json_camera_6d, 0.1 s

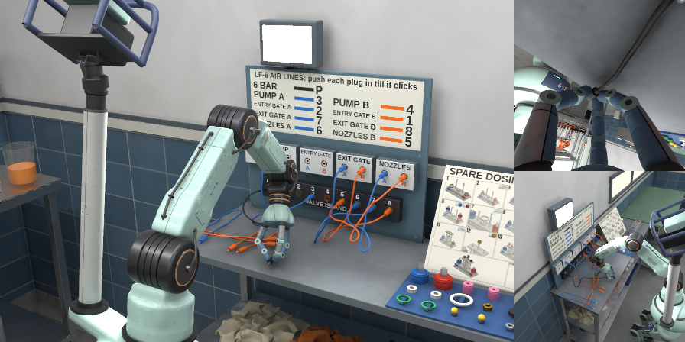R 52 244 1731, -8 96 -27, 97 1 -25, 5, tips 0 -21 145, 3 2 146, -6 1 147. Base. Camera 1677, -3 -95 -32
{"arm": {"position": [0.052, 0.244, 1.731], "rotation": [0.239, 0.280, 0.930, 0.968, 0.010, -0.252], "gripper": 0.005, "thumb": [0.000, -0.021, 0.145], "index": [0.003, 0.002, 0.146], "middle": [-0.006, 0.001, 0.147]}, "base": [0.000, 0.000, 0.000]}

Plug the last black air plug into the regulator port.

{"arm": {"position": [0.085, 0.223, 1.720], "rotation": [0.072, 0.260, 0.963, 0.997, -0.046, -0.062], "gripper": 0.027, "thumb": [0.000, 0.001, 0.134], "index": [-0.026, -0.015, 0.120], "middle": [0.027, -0.015, 0.119]}, "base": [0.000, 0.000, 0.000]}
